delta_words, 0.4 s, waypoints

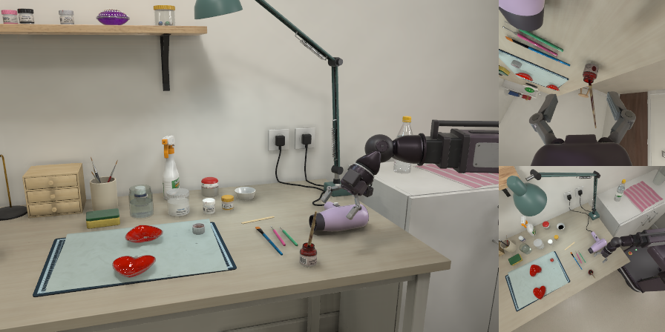R 217 394 1015, -59 76 -25, 67 29 -69, 70. Camera 508, 0 26 96, 100 0 0

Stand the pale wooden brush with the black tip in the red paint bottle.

done
